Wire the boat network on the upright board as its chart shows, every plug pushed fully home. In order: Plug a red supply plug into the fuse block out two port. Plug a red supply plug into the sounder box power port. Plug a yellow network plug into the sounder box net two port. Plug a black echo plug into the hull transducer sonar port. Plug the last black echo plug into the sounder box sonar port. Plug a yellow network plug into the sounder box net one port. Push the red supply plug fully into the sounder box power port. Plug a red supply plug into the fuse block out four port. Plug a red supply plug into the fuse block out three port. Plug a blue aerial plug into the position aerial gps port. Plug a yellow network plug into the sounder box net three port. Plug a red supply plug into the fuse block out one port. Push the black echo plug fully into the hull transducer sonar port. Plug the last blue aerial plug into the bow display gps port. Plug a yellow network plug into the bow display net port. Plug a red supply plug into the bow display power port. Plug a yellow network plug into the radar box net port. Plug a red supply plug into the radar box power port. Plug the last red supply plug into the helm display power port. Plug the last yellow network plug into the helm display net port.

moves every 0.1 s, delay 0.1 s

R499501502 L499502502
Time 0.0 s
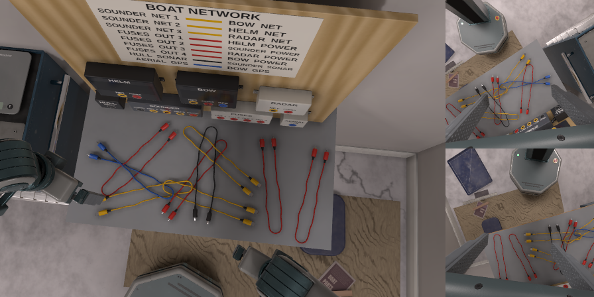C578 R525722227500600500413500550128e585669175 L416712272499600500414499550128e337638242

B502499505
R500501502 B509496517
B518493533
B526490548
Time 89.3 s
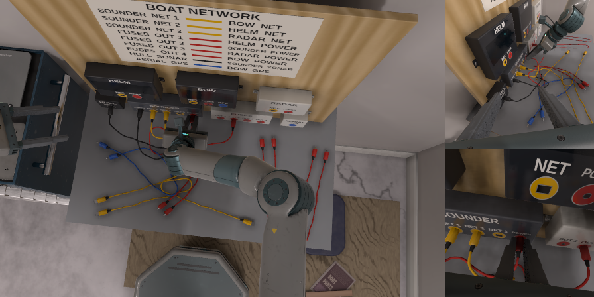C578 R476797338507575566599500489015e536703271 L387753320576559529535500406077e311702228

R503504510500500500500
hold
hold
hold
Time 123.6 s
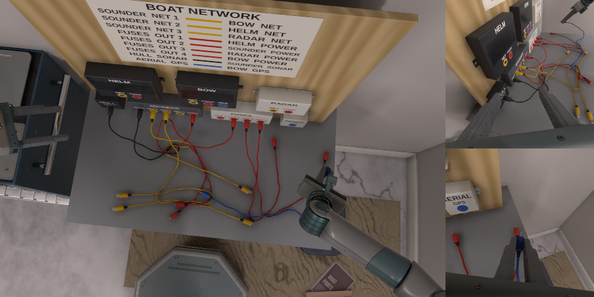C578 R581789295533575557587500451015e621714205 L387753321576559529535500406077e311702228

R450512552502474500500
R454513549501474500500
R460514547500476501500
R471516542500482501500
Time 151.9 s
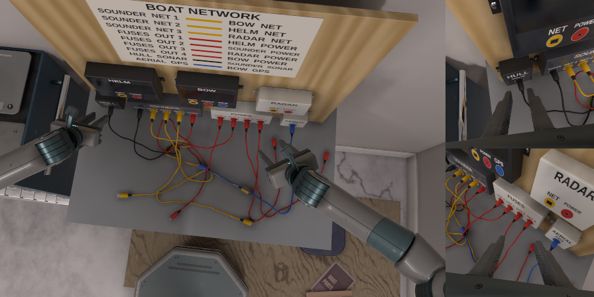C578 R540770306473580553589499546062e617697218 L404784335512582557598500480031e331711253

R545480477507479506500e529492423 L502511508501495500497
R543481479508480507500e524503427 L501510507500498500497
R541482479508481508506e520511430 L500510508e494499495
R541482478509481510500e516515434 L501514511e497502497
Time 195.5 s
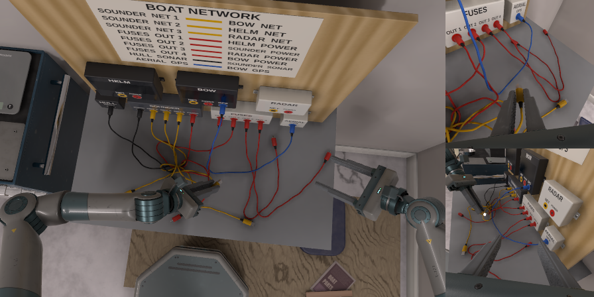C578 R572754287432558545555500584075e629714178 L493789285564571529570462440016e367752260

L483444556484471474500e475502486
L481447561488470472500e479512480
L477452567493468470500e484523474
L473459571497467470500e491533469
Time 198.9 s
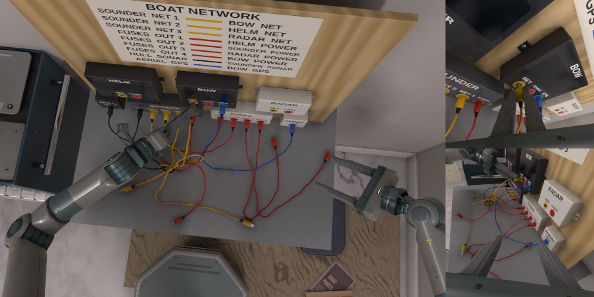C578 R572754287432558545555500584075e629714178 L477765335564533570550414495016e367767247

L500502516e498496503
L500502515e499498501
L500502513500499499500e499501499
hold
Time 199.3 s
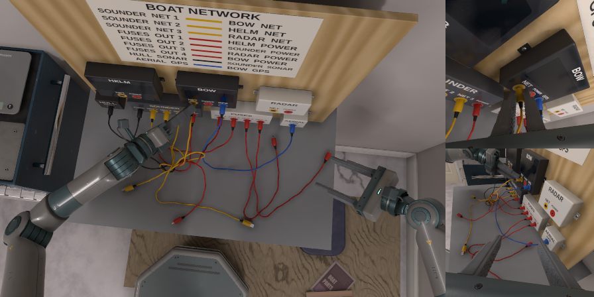C578 R572754286432558545555500584075e629714178 L477765337565534569550414495016e367765249

hold
hold
hold
L499502504500499501500
L499502500500500502500
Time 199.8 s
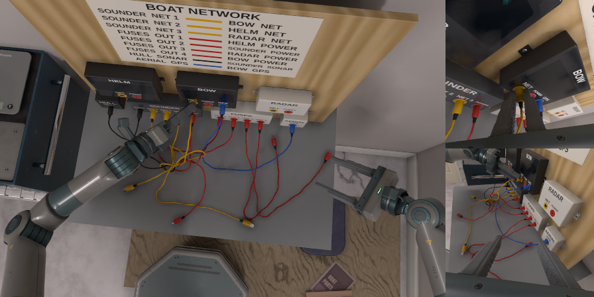C578 R572754287432558545555500584075e629714178 L478765338565533569550413495016e367765249

hold
L499503499
hold
hold
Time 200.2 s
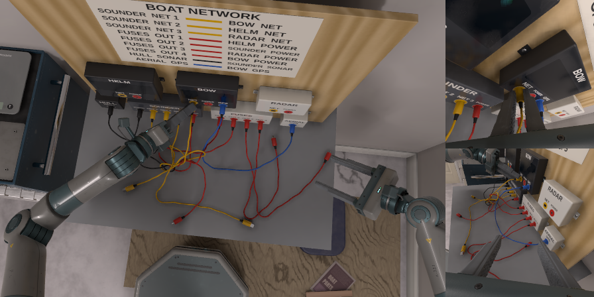C578 R572754287432558545555500584075e629714178 L478765338564534569551414495016e367765249

L499502500
hold
L499502500500501500513
hold
hold
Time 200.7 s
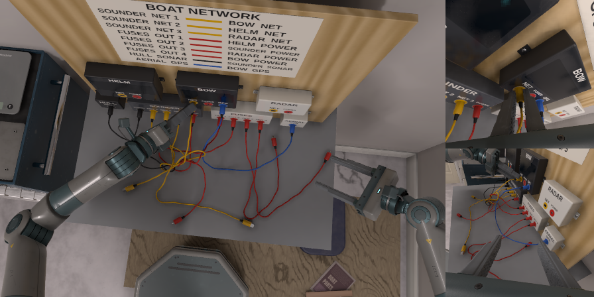C578 R572754287432558545555500584075e629714178 L478765337564534569551414495024e367765249

L499503501499500500500
R499505506498502498500 L497502500
R497510511496505495500 L493499496
R492519519493511491500 L486496488500501501500
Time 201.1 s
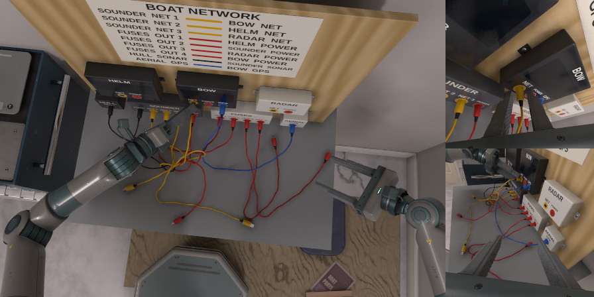C578 R572754287432559545555500583075e629714178 L477765337564534569551414495029e366765249

R486529528490517487500e499495512 L477492480500503502500
R481537536487523485500 L468491474499507505507
R476541541486527486500 L459492472499515510500e433451495
R473543543486530487500 L453495472499522515507e423428499
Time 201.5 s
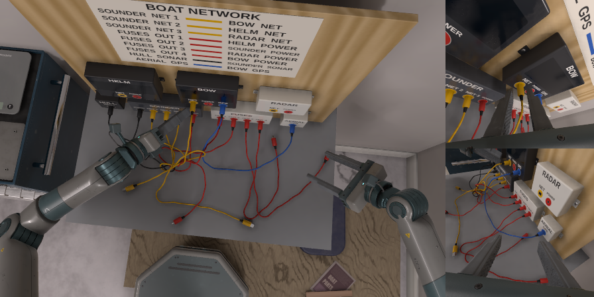C578 R568762294447571547567501574075e627716186 L471762331565535567553415494035e359763247

R470544543488532490500 L446497475499527519500e421411499
R467544542490533492500 L440499477500529522507
R466543540492532494500 L433498481502529522500
R466542540494530496500 L429497484505529522500
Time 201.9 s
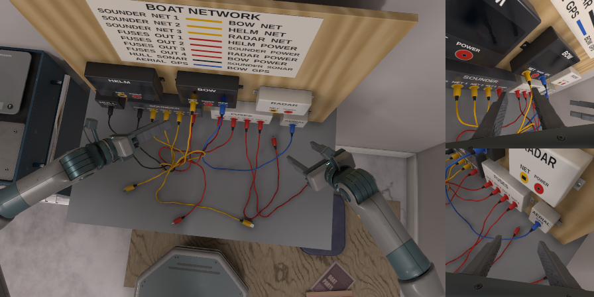C578 R559776307472583549588501548075e619725204 L456760322572549550565427479049e337740248

R471537536496525498500 L425495488508529522506
R479529529498518499500 L423495493511529521500
R488520519499511499500 L422494497515528519507
L422494502518527517500
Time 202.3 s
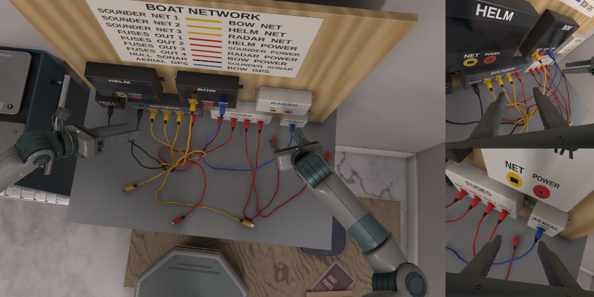C578 R548788319489586549598501520075e605736222 L429759317570565531570449449063e322721241

L423493506522526514507
R500503502500501500500 L424493510526526510500
L429493512528525506505
L436492512528524502500
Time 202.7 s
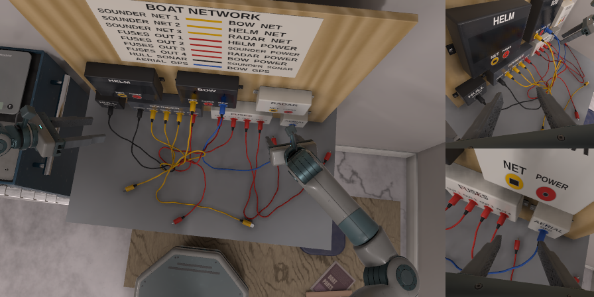C578 R547790320492586550599500517075e604737223 L408757318568568528559472424069e316717234

L449493511524520499500
L464495508518515498500
L479497506511509498500
hold
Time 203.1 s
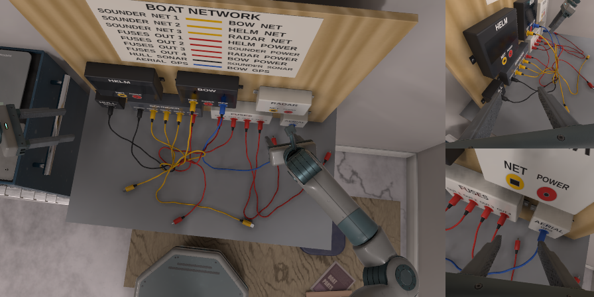C578 R547790320492586550599500516075e604737223 L388754321575560529538497407074e312718226

hold
L499501503501500500500
R501502502
L500502502
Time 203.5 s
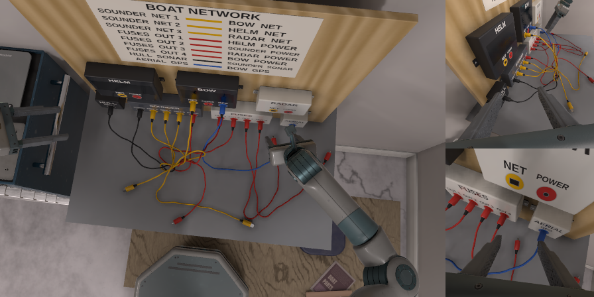C578 R547790320492586550599500516075e604737223 L387753321576559529536500407074e312718226

hold
R501502502500500500460
R501502503500500500460
R501502505500500500463
R501503507
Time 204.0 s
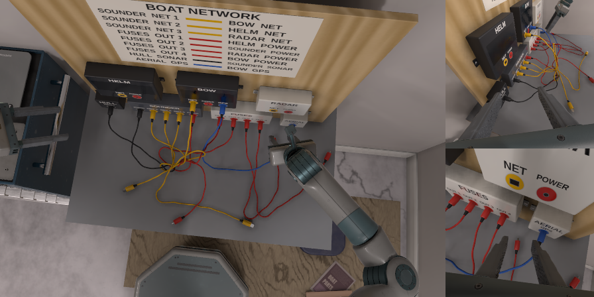C578 R547790320492586550599500516035e604737223 L387753321576559529536500407074e312718226

R501505509
R501511509
R501517508500499500500
R501526505
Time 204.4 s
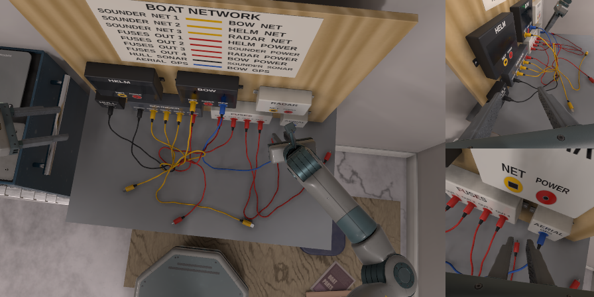C578 R547790322492586550599500516027e602737224 L387754321576559529536500407074e312718226

R501532504
R500536502
R501537502
R501537502
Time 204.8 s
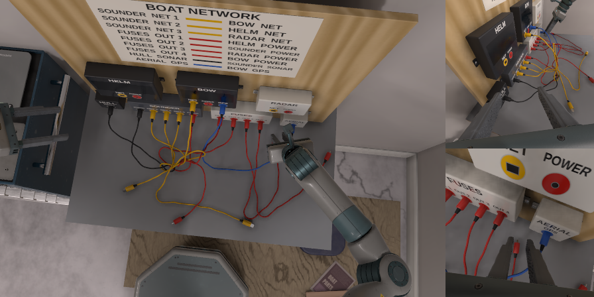C578 R547799323491586550598500517027e601741224 L387754321576559529536500407074e312718226

R502537502
R501536501
R501533501
R501527501
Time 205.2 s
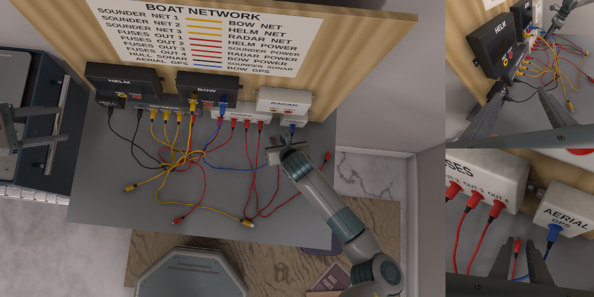C578 R547810323491586550598500517026e598746223 L387754321576559529536500407074e312718226

R501519502
hold
R501506502500500500474
hold
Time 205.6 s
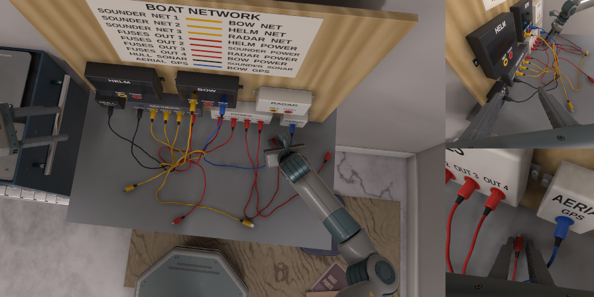C578 R547816323491586550598500517026e597749222 L387754321576559529536500407074e312718226

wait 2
R501502502
R501496502
R501488502
R502472502
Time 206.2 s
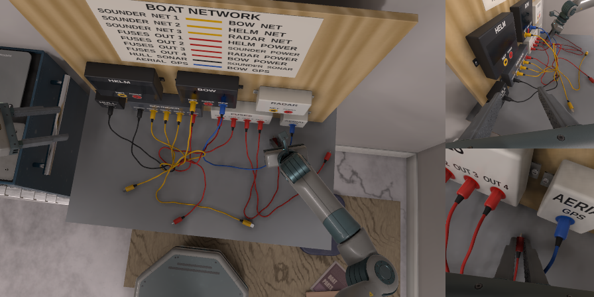C578 R547816323492586550598500517015e597749222 L387754321576559529536500407074e312718226

R501459501
R496449497499501500500e519473497
R488445493
R477445488498503500500
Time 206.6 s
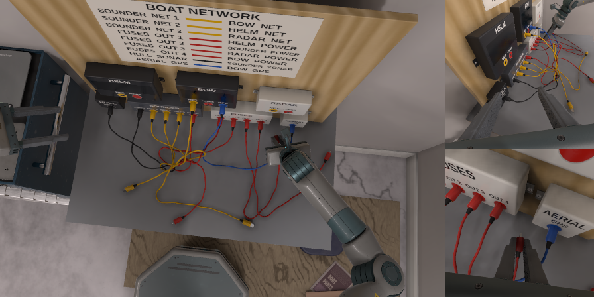C578 R547805323492586550599500517015e599744223 L387753321576559529536500407074e312718226

R467447486498504500500
R457448489498506500500
R452448495498507500500
R448448502498507500500
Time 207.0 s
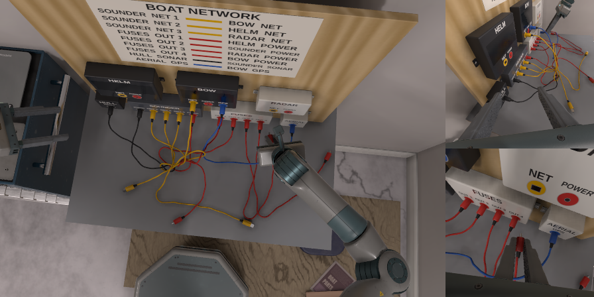C578 R538787318494587549599500513015e599739227 L387753321576559529536500407074e312718226

R446449506498508500500
R444452508499508500500
R441456509500508500500e456479545
R437466511501509500500
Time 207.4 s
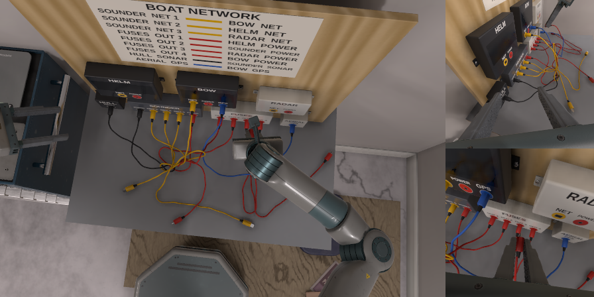C578 R518768319498588548600500503015e584733245 L387754321576559529536500407074e312718226

R435477513501509500500
R437492517502509500500e446482537
R445502522502508500500e453482530
R462512525
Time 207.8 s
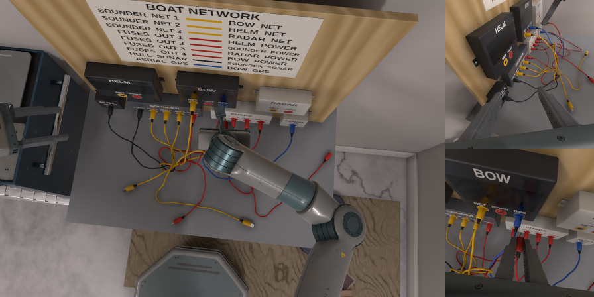C578 R500760322503587549600500495015e570730255 L387754321576559529536500407074e312718226

R477517525501503501500
R490517521501501501500
R497514515
R500509509
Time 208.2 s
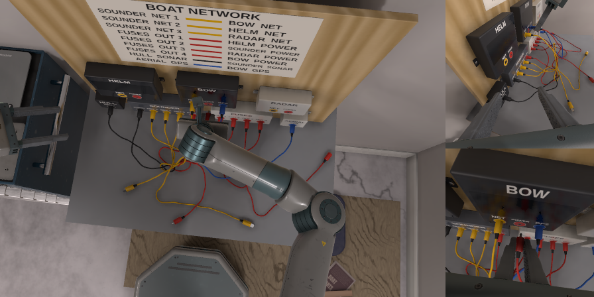C578 R490764329505587550599500489015e559728260 L387754321576559529536500407074e312718226

hold
hold
hold
hold
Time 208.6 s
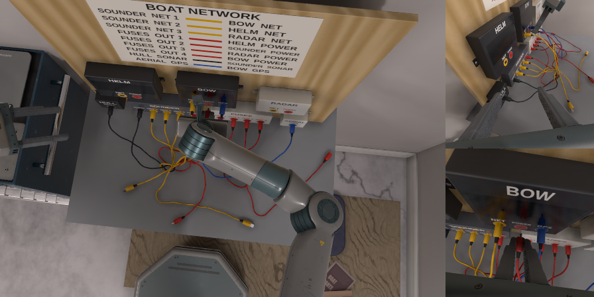C578 R490766331505586551599500490015e559729260 L387754321576559529536500407074e312718226

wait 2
R500501505
R500501508
R500501513
R501502515500500500500
R502502517
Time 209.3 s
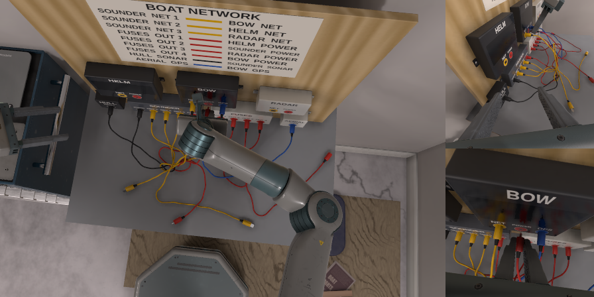C578 R490766333505586550599500490015e558728261 L387754321576559529536500407074e312718226

R502502516
R503502515
R503502515
hold
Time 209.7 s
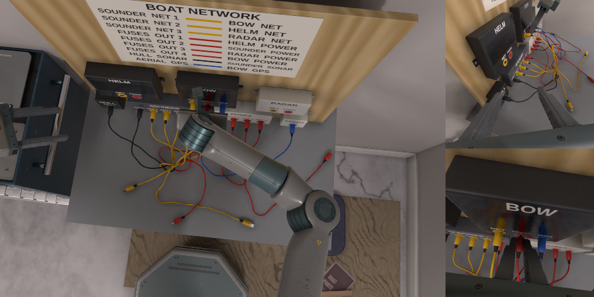C578 R489766336505587550599500490015e556727261 L387753320576558529536500407074e312718226

hold
hold
hold
R502503505
R502503502
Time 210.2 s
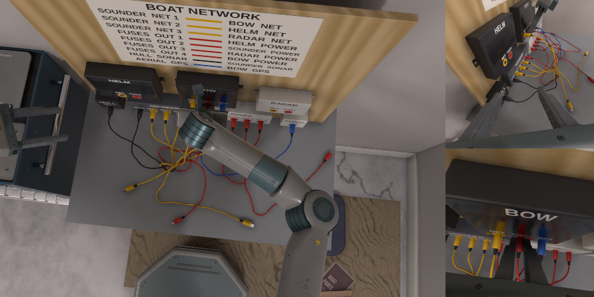C578 R490766337505587549599500490015e555727262 L387753321576558529536500407074e312718226

R502503501
hold
hold
hold
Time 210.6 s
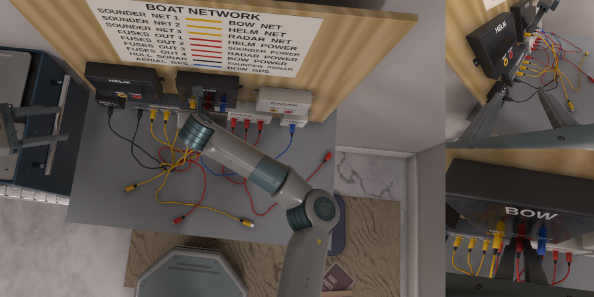C578 R490766337505586550599500490015e556727262 L387754321576559529536500407074e312718226

R501502502500500500514
hold
hold
R500502501
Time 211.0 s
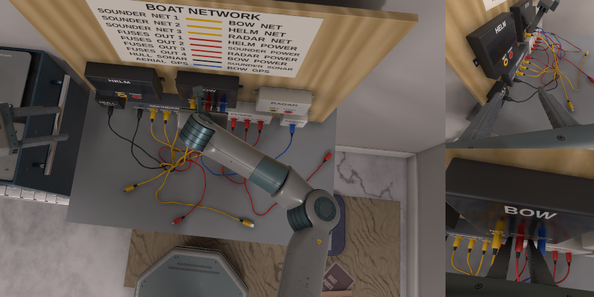C578 R490766337505586551599500490029e556727261 L387754321576559529536500407074e312718226

R500501501
R500495497
R499488493
R494479483499497500500
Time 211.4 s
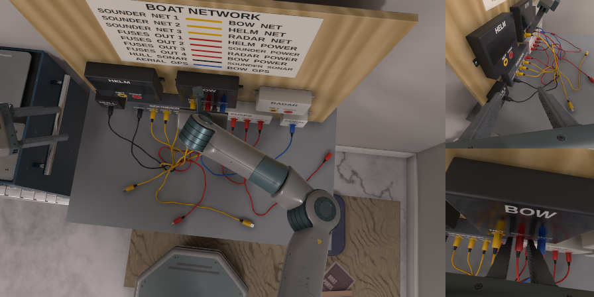C578 R490765336505586551599500490029e557727261 L387754321576558529536500407074e312718226

R487474474497492500507
R474480465494482500500
R463491460491472499505
R454503462489463499500
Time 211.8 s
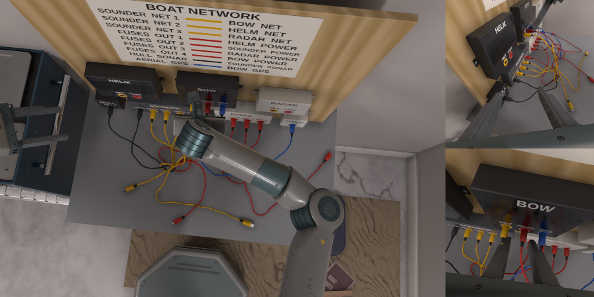C578 R486758329501587549600500497036e558724262 L387754321576558529536500407074e312718226

R450510468489458498506
R450514475491455498500
R451519478493454497506
R453527478495453498500
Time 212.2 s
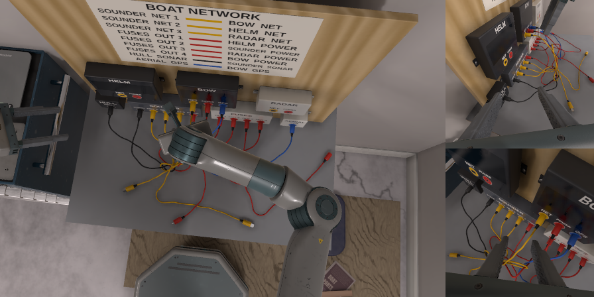C578 R471759317485592536592499539047e555723263 L387754321576559529536500407074e312718226

R453535476497453499505
R453544473499453501500
R453549471501453503506
R452552469502454506500
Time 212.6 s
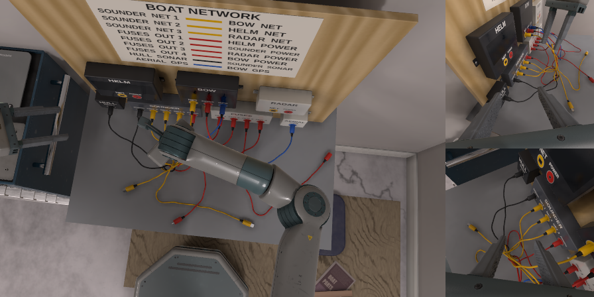C578 R456769310473594521560500580058e549726264 L387754321576559529536500407074e312718226

R453552468502454508506
R452553465502455511500
R453553463501456513504
R456552461499458515500
